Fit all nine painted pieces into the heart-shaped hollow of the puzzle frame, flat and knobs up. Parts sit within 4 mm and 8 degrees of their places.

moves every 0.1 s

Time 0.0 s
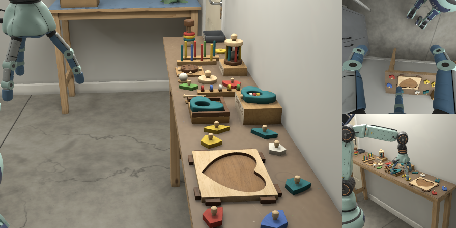C523 R434572464499600500538501593142t500418647i571541647m429541647e368499520

hold
B502502502
B508506507
B517511514
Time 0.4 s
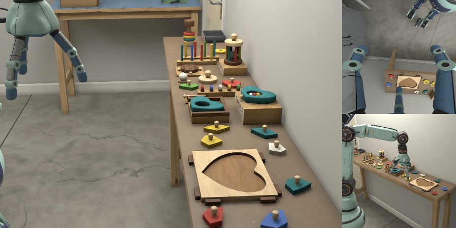C523 R437572466500600500536500593142t500418647i571541647m429541647e370499521

B525517522
B532523529
B538528534
B544532538
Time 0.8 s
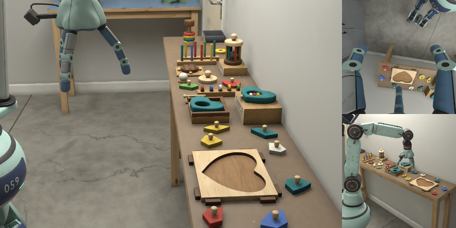C523 R460572477500600500528500596142t500418647i571541647m429541647e386499525

B548535543
B550537546
B551538547
B552538546
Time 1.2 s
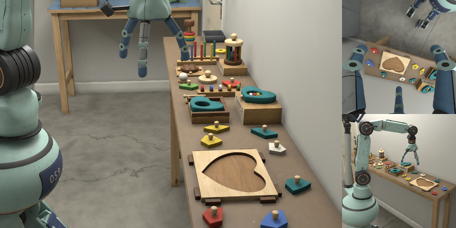C523 R492572499499600500514501599142t500418647i571541647m429541647e411499536

B552538546
B549536544
B545533541
B540530537
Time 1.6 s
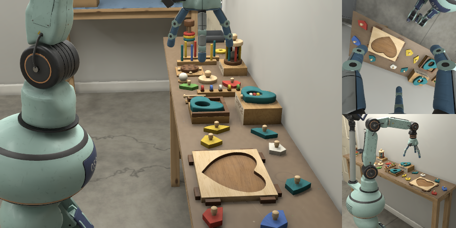C523 R520572524499600499501501600142t500418647i571541647m429541647e435499550

B535526532
B529520526
B521514519
B513509512
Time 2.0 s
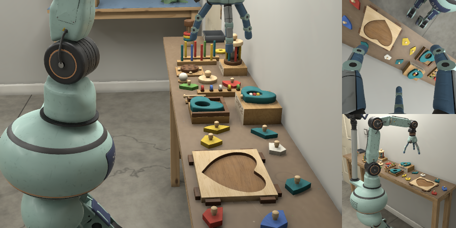C523 R533572539499600499494501600142t500418647i571541647m429541647e448499560

B505504504
hold
hold
hold
